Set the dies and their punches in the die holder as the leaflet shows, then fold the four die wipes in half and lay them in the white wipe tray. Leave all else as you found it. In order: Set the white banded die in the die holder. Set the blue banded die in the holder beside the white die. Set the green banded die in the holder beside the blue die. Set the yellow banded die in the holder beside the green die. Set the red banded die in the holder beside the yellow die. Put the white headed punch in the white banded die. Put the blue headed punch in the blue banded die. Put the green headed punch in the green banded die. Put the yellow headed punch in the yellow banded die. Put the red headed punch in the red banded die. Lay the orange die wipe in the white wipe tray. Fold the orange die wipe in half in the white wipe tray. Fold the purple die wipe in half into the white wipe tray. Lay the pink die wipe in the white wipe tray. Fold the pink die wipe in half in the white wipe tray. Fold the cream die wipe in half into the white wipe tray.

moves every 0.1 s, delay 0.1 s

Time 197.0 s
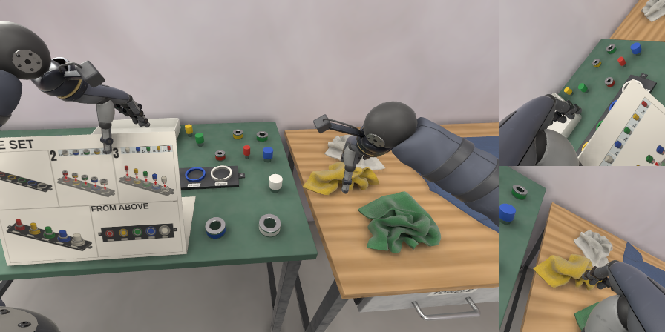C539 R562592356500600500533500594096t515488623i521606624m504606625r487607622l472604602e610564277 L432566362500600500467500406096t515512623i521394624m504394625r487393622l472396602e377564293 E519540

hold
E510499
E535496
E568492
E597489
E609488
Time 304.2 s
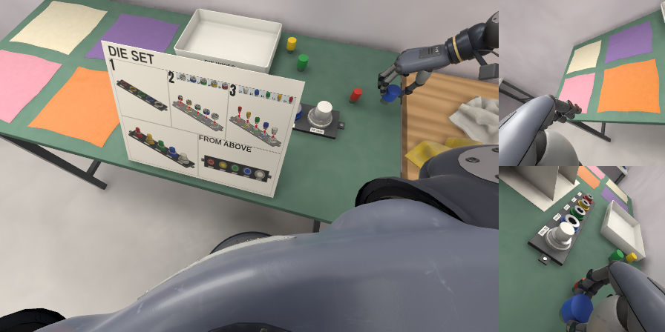C565 R600615362500600500405500532030t515524624i524569625m506569625r490542556l478541551e631540284 L364559297500600500533500406096t515512623i521394624m504394625r487393622l472396602e365557209 E480566

R469488505500496500500
R463496506500496500500
R463499507500496500500
R463499506500496501500
R463498505500496501500
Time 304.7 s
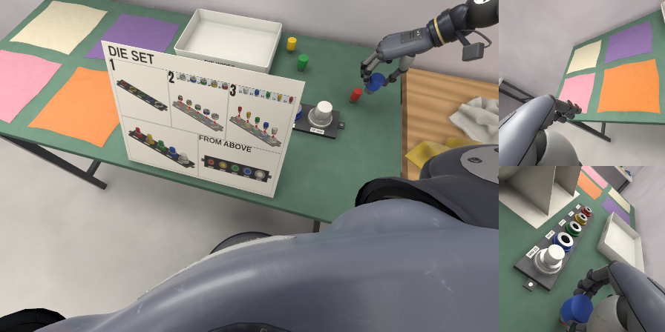C565 R583611365500600500403500526030t515524624i524569625m506569625r490542556l478541551e629545290 L364559297500600500533500406096t515512623i521394624m504394625r487393622l472396602e365557209 E480566

R463498506500496500500
R463499506500496500500
R463499506501496500500
R463499506501496500500
R463499505500497501500e488509520
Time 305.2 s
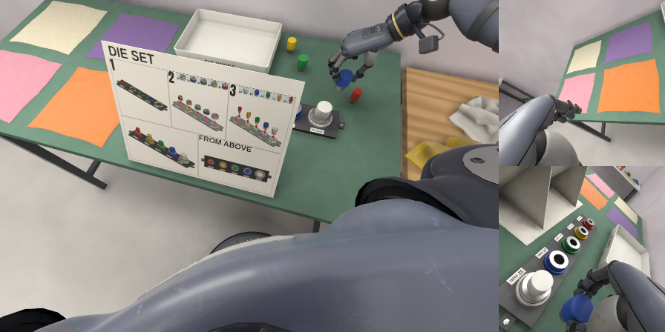C565 R563611369500600500402500518030t515524624i524569625m506569625r490542556l478541551e624553301 L364559297500600500533500406096t515512623i521394624m504394625r487393622l472396602e365557209 E480566

R464500503500497501500
R465502497501497500500
R466506490500497500500
R471508484
R477508482500499500500
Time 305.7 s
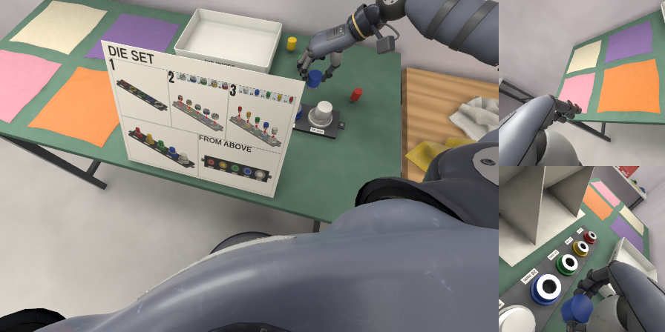C565 R543613368500600500401500512030t515524624i524569625m506569625r490542556l478541551e618557308 L364559297500600500533500406096t515512623i521394624m504394625r487393622l472396602e365557209 E480566

R482507483
R486506487
R491504491
R495501495
R498500497
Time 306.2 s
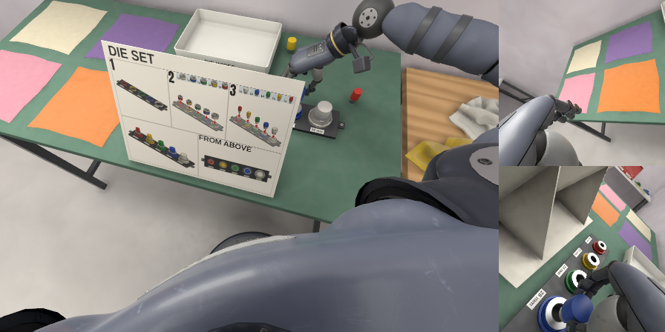C565 R535617361500600500401500512030t515524624i524569625m506569625r490542556l478541551e618558309 L364559297500600500533500406096t515512623i521394624m504394625r487393622l472396602e365557209 E480566

hold
hold
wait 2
R500500500
R500501500
R499503500
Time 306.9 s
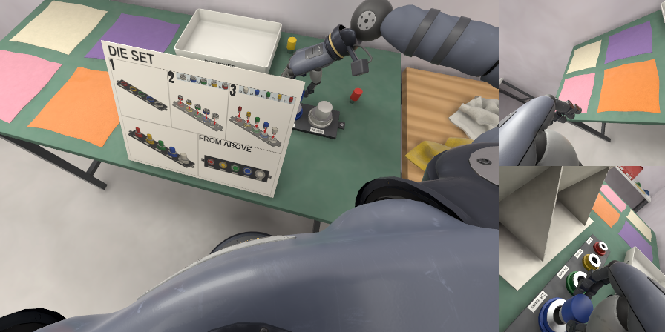C565 R535618360500600500401500512030t515524624i524569625m506569625r490542556l478541551e618559309 L364559297500600500533500406096t515512623i521394624m504394625r487393622l472396602e365557209 E480566

R499504500
R499505499
R500504499
R500504500
R500504500
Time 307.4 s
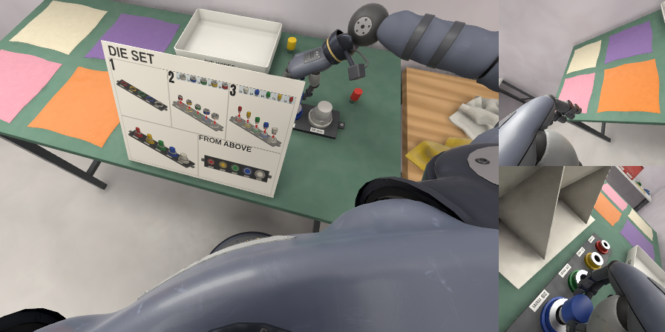C565 R535621360500600500401500512030t515524624i524569625m506569625r490542556l478541551e617560309 L364559297500600500533500406096t515512623i521394624m504394625r487393622l472396602e365557209 E480566

R500504499
R500504500
R500505500
R500505500
R500504500
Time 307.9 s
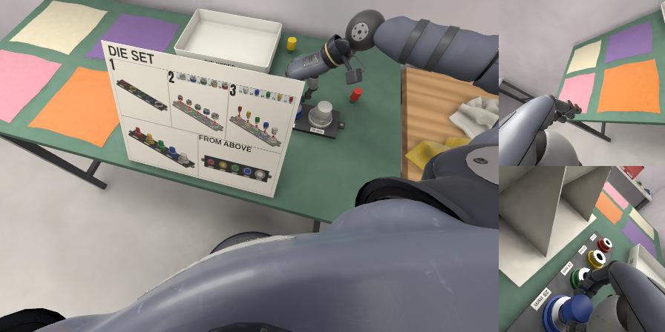C565 R534624361500600500401500512030t515524624i524569625m506569625r490542556l478541551e617561309 L364559297500600500533500406096t515512623i521394624m504394625r487393622l472396602e365557209 E480566

R500504499
R500504499
R500504500
R500503500
R500502499
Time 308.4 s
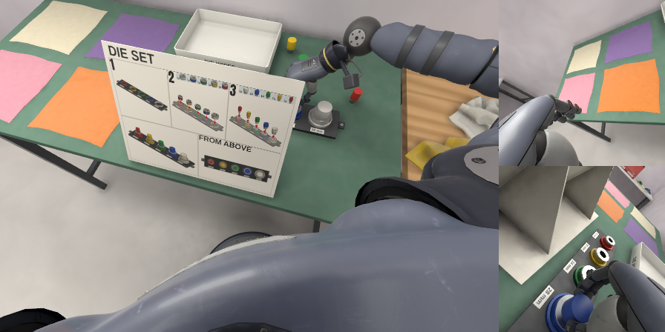C565 R534627361500600500401500512030t515524624i524569625m506569625r490542556l478541551e616562310 L364559297500600500533500406096t515512623i521394624m504394625r487393622l472396602e365557209 E480566

hold
Rt503523493i499489497m499489497r500501499
hold
hold
R500501500t502514497i499493499m500494498
